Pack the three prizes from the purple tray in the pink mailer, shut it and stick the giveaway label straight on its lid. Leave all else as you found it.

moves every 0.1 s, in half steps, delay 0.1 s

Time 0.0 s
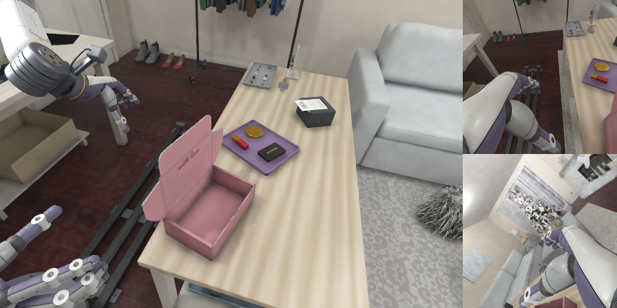C543 R457583297566494575575492434096t515488623i521606624m504606625r487607622l472604602e396647221 L445599392547588506510501401096t515512623i521394624m504394625r487393622l472396602e374539425

hold
Lm500502500
Li498500500m500519499r500511501l500502501
Li496500500m500544485r500542494l502524507
Li495500500m502555462r502564467l506554496
Lm502542456r503552448l507561468
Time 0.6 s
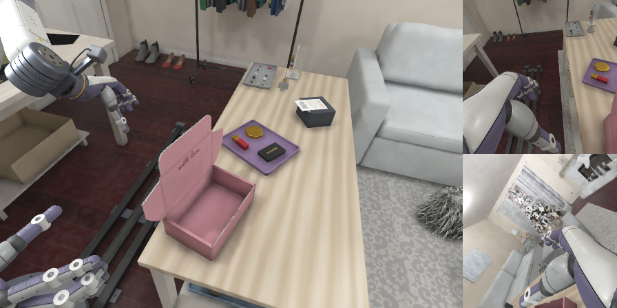C543 R457583297566494575575492434096t515488623i521606624m504606625r487607622l472604602e396647221 L445599392547588506510501401092t515512623i519394624m504416623r487409622l472402605e374539425

Li498500500m502518468r502524456l504538454
Ll502512463
Lm500501494r500500495l500500483
Lm500500496r500499495l501500494
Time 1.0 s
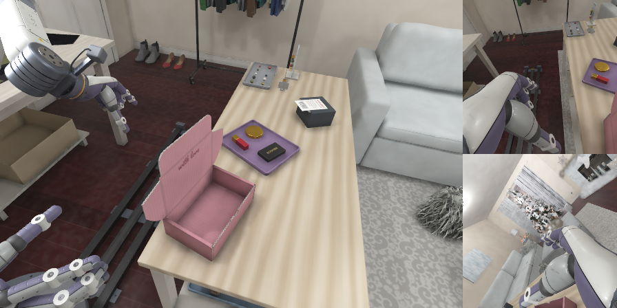C543 R457583297566494575575492434096t515488623i521606624m504606625r487607622l472604602e396647221 L445599392546588506510501401072t515512623i516395624m506456578r490461570l478461563e374539424

R500496500 L500496500r500499496
R500486500e500486500 L500486500e500486500
R500470500e498470500 L500470500e500470500
R500456500e500456500 L500456500e500456500
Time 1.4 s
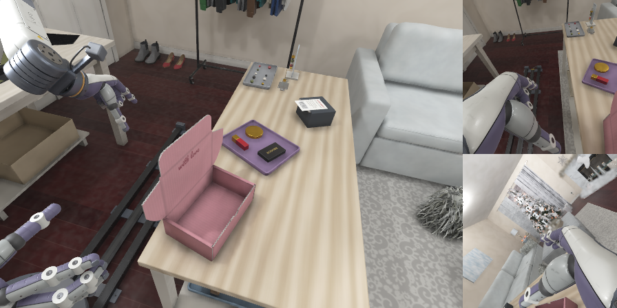C543 R457581297566494575575492434096t515488623i521606624m504606625r487607622l472604602e397646222 L445597392546588506510501401072t515512623i516395624m506456575r490460567l479461559e374538424

R500446500e506450502 L500446500e496454498
R500448500e506452504 L500446500e496454498
R500454500e502456502 L500454500e498456500
R500458500e498458500 L500458500e500456500
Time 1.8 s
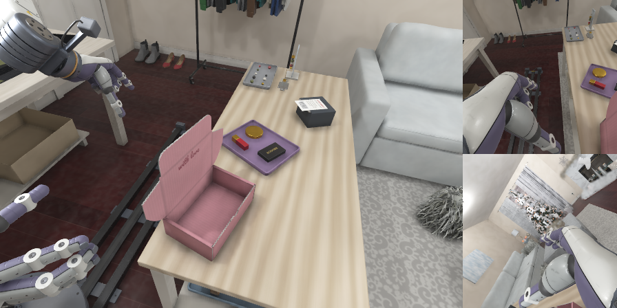C543 R457571297566494575575492434096t515488623i521606624m504606625r487607622l472604602e398637222 L445588392546588506510501401072t515512623i516395624m506456575r490460567l479461559e374529424

R500454500e500456500 L500456500e500456500
R500456500e500456500 L500456500e500456500
R500458500e498458498 L500458500e500458500
R500458500e500458498 L500458500e500458500
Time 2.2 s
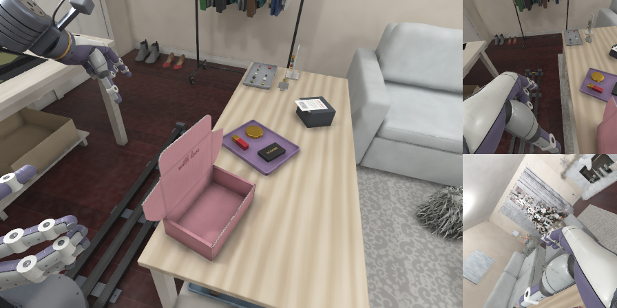C543 R457561297566494575575492434096t515488623i521606624m504606625r487607622l472604602e398628222 L445578392546588506510501401072t515512623i516395624m506456575r490460567l479461559e374520424

R500458500e500456500 L500456500e500458500
R500458500e498458500 L500458500e500458500
R500466500e494462496 L500466500e504458502
R500478500e490472495 L500480500e508468502
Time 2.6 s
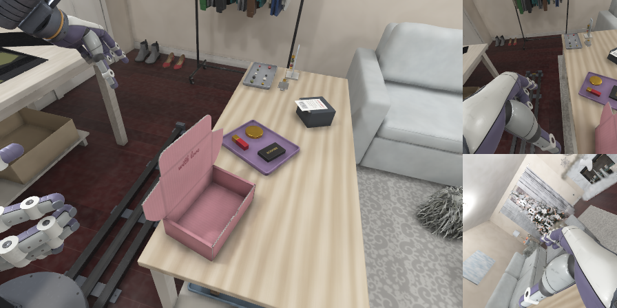C543 R457553297566494575575492434096t515488623i521606624m504606625r487607622l472604602e398619222 L445569392547588506510501401072t515512623i516395624m506456575r490460567l479461559e374511424

R500494500
hold
hold
hold
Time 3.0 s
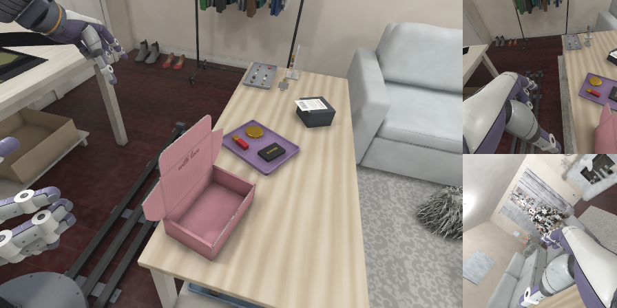C543 R457551297566494575574492434096t515488623i521606624m504606625r487607622l472604602e396616221 L445568392546588506510501401072t515512623i516395624m506456575r490460567l479461559e375507425

hold
hold
B500504499
B500511498
B500520496
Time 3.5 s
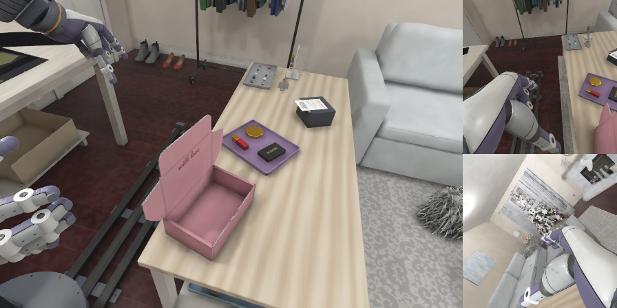C543 R457551297566494575574493434096t515488623i521606624m504606625r487607622l472604602e396616222 L445567392547588506510502401072t515512623i516395624m506456575r490460567l479461559e375507425

B500529494
B500538492
B499546491
B499553489
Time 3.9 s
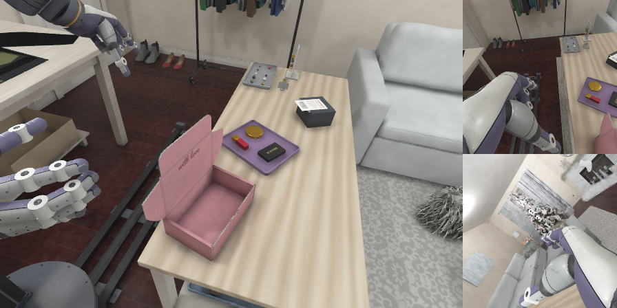C543 R460551308567494574573493432096t515488623i521606624m504606625r487607622l472604602e398616231 L451567403547588505508502400072t515512623i516395624m506456575r490460567l479461559e380507435

B499558488
B498563487
B497566486
B496570485
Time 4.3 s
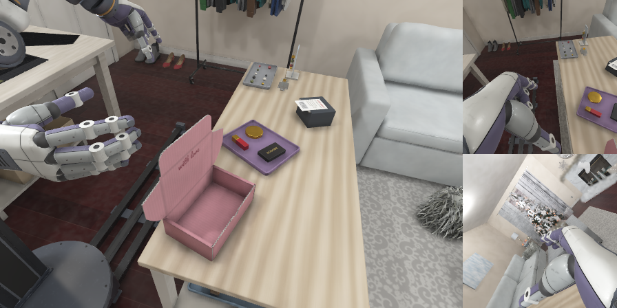C543 R467551328570494571571492430096t515488623i521606624m504606625r487607622l472604602e401616253 L460568423547588503505501400072t515512623i516395624m506456575r490460567l479461559e390507457

B495572485
B495572485
B494571485
B493571485
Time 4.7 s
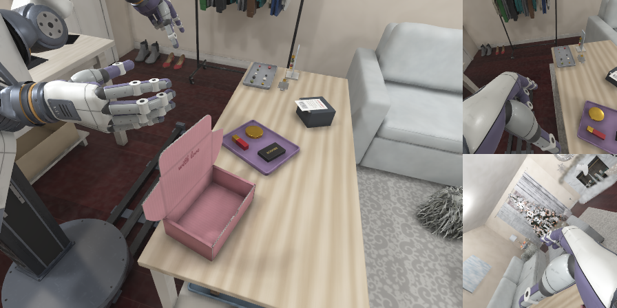C543 R474551352573494568568492427096t515488623i521606624m504606625r487607622l472604602e405616279 L472568448547588501500501400072t515512623i516395624m506456575r490460567l479461559e403507483

B493567486
B493563487
B492558488
B492553489
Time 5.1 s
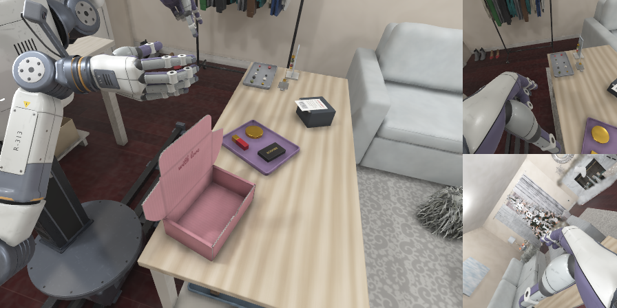C543 R480551372576494565565492424096t515488623i521606624m504606625r487607622l472604602e409616305 L481568468547588499497501400072t515512623i516395624m506456575r490460567l479461559e415507509

B494546490
B495538492
B495531494
B496522495
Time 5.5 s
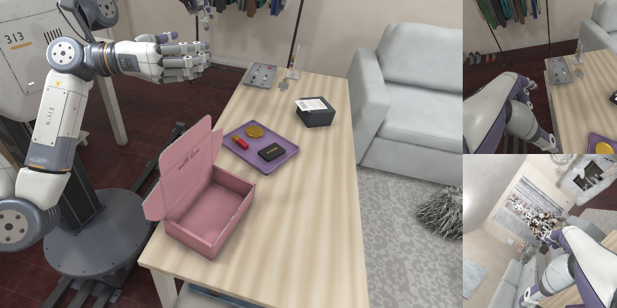C543 R485551390578494563562492422096t515488623i521606624m504606625r487607622l472604602e412616323 L489568485547588498493501400072t515512623i516395624m506456575r490460567l479461559e424507527

B497514497
hold
hold
hold
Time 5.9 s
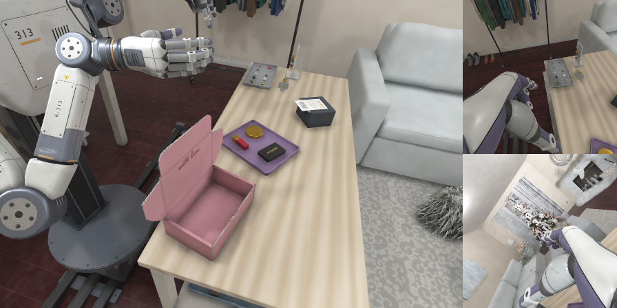C543 R486551394578494562562492422096t515488623i521606624m504606625r487607622l472604602e413616329 L491568489547588498493501400072t515512623i516395624m506456575r490460567l479461559e427507533

hold
hold
R500500498498498500500t500501500i500499500m500499500r500499500l500499500 L502500500500502500500t500499500i500501500
R503504478486492499500t500512501i500488501m500488500r500488500l500491505 L515500485500516500500t500495501i500504501
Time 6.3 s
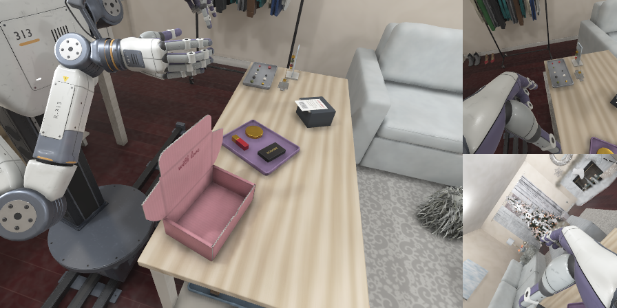C543 R486551393578494562562492422096t515488623i521606624m504606625r487607622l472604602e413616329 L491568489547588498493501400072t515512623i516395624m506456575r490460567l479461559e427507533

R505510454474486498500t500511501i500487501l500492504 L530500470498530500500t500495501i500505501
R506514440468484498500t500514501i500487501m500488500r500489500 L538500462498538500500t500494502i500507502
R506514440466482496500t500513500i500488500m500488500r500488500l501490504e434444394 L540502460498540498500t500490502i500511502m500500498r500500498l500499499
R507516444466482496500t500513500i500489500m500488500r500488500l500487502 L538506462498540498500t500496501i500504501m500500499r500500499l500499500
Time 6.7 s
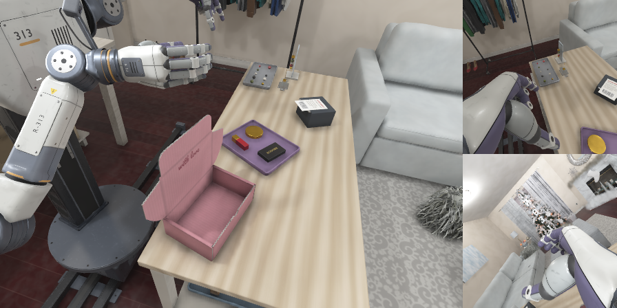C543 R487554385572505569569478431075t515502624i521591626m504593625r488594622l473594608e405611315 L496568483545588487472500404063t515506625i516401626m506456575r490460567l479461559e429510535

R507520445464480498500t500512500i500490500m500488500r500488500l500487501 L538512464498540500500t500492501i500507501m500500498r500500498l500500499
R507522447466480498500t500511500i500489500m500488500r500488500l500490500 L538516466500538500500t500489501i500511501m500500497r500500497l500500497
R507526447466482498500t500510500i500490500m500488500r500489500l500492499 L538522466500538498500t500488501l501500497
R505532452466482498500t500507500i500494500m500495500r500495500l500496500 L536526466498538498500t500507498i500492498m500500502r500500502l500500502
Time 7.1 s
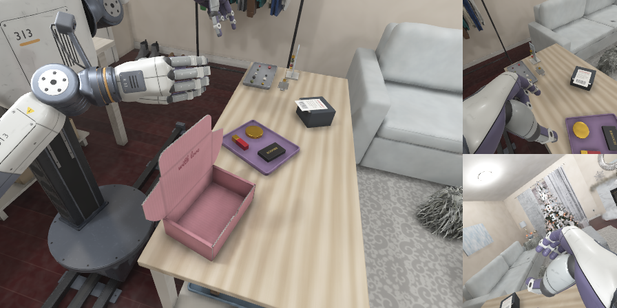C543 R488558374562521575576462448045t515517624i521576626m504577625r488578622l473579609e391598297 L504570475540588475447500415045t515495626i516413627m506456571r490460564l479461557e433516538

R505532456466482496500t500502500i500497500m500496500r500496500l500497500 L532532468498540500500r500500502l500500502
R506536460466482496500t500499500i500498500m500499500 L530536472498538500500r500500502
R506540462466482498500t500504499i500496499m500497499l500499500 L529538474498538498500m500500501r500500501l500500501
R504542464466482498500t500500499i500499500m500499500 L529542476498538498500
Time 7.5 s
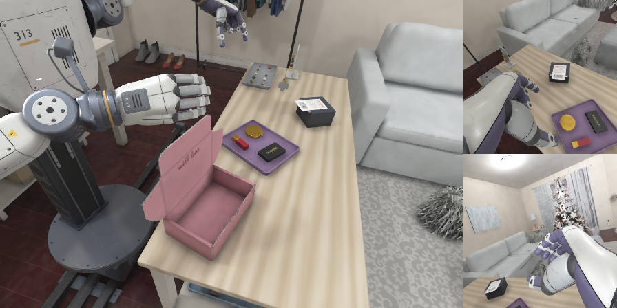C543 R488566365553539575581450469036t515520624i521571626m504572625r488572622l473574609e381583288 L510577468531588464426499433059t515503624i516403625m506456574r490460565l478461559e438525541

R504544468466480498500t500501500i500501500 L525546478498540498500
R504546472466480496500 L523548481498540500500
R504546474466482496500i500501500 L521548483498538500500
R505550478466484498500 L519550485498538500500
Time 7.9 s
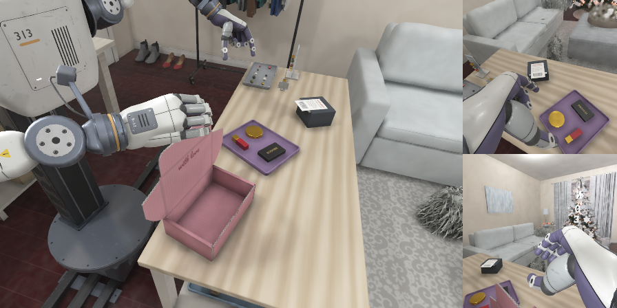C543 R489576358544555571582443493035t515522624i521571626m504571625r488572622l473574609e378563284 L515587463520587456410499456060t515504624i516403625m506456574r490460566l478461559e439534544

R505552480466482498500 L517552485498538498500
R503554482466482498500 L517552485498538500500
R501556482464482498500 L517552485498540500500
R503556482464482500500 L519550487498538500500
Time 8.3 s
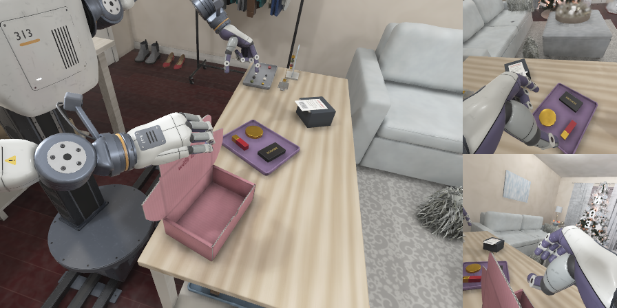C543 R489587354538570561580442517034t515522624i521571625m504571625r488572622l473574609e382545286 L518597459507587451402498483060t515504624i516403625m506456574r490460566l478461559e441538544

R503554482466482498500 L517552487498538500500
R503552484466482498500 L517552485498538500500
R503554484464482498500 L519552485498540498500
R503552484464482498500 L519552485498538498500
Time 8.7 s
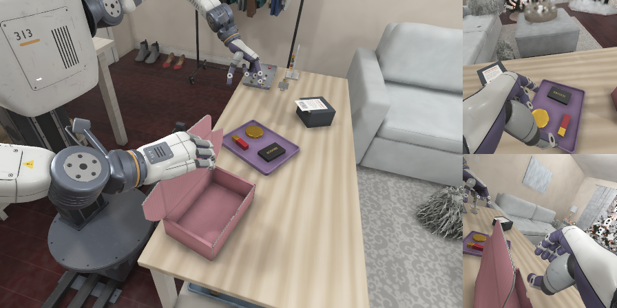C543 R490598349532583546575448540034t515522624i521571625m504571625r488572622l473574609e388538290 L521608456493586449401498510060t515504624i516403625m506456574r490460566l478461559e446545544

R503554484466482498500 L519552485500538498500
R501554484466482498500 L517552485500540498500
R501554484466480498500 L517552485498540498500
R503552484466482496500 L517552485498540500500
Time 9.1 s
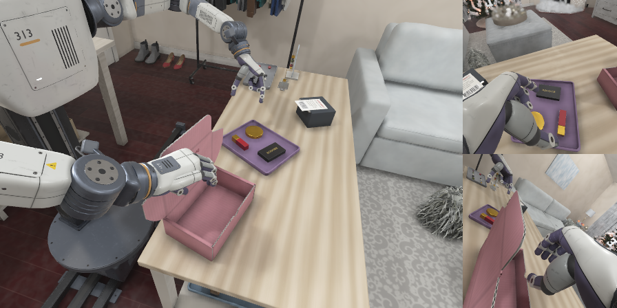C543 R490610345528592529568460561034t515522624i521571625m504571625r488572622l473574609e395534294 L525618453480585452407499537060t515504624i516403625m506456574r490460566l478461559e452563543

R503552484466482496500 L517552483500540500500
R501554484466482498500 L517552481500540498500
R501554484466482498500 L517552483500540498500
R501556484466482498500 L517552483498540498500
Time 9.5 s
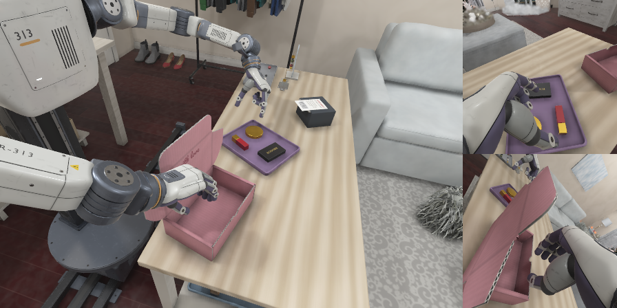C543 R490621341528596510558475578034t515522624i521571625m504571625r488572622l473574609e401532298 L528629450467585459421499561060t515504624i516403625m506456574r490460566l478461559e457585535

R501556484466482496500 L515548483498536498500
R501556484466482496500e531510516 L509532487500524500500
R501552484468482498500e527516512 L504512496
R499532490480490499500
